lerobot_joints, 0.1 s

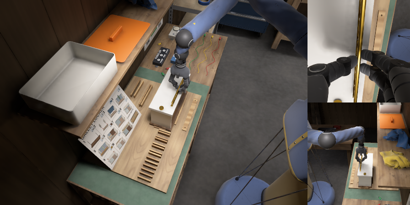R joints 108 48 -119 108 -72 8 -22, 718 -320 257, -3 1 -100, -99 16 3, 2, tips 0 -13 176, 15 12 177, -15 11 178. Torso joints 899. Base. Camera 660 635 1332, 14 -59 -79, -98 -21 -1
{"j1.pos": 108.1, "j2.pos": 47.5, "j3.pos": -119.5, "j4.pos": 108.5, "j5.pos": -71.8, "j6.pos": 8.1, "j7.pos": -21.8, "grip.pos": 1, "thumb_x.pos": 0.0, "thumb_y.pos": -12.6, "thumb_z.pos": 175.8, "index_x.pos": 15.2, "index_y.pos": 11.7, "index_z.pos": 177.4, "middle_x.pos": -15.2, "middle_y.pos": 11.1, "middle_z.pos": 177.6, "t1.pos": 898.7, "forward.pos": 0.0, "left.pos": 0.0, "turn_left.pos": 0.0}

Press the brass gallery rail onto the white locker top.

{"j1.pos": 108.0, "j2.pos": 47.5, "j3.pos": -119.4, "j4.pos": 108.6, "j5.pos": -71.8, "j6.pos": 8.0, "j7.pos": -21.7, "grip.pos": 0, "thumb_x.pos": 0.0, "thumb_y.pos": 12.5, "thumb_z.pos": 162.8, "index_x.pos": 15.2, "index_y.pos": -7.9, "index_z.pos": 168.0, "middle_x.pos": -15.2, "middle_y.pos": -9.7, "middle_z.pos": 166.8, "t1.pos": 898.8, "forward.pos": 0.0, "left.pos": 0.0, "turn_left.pos": 0.0}
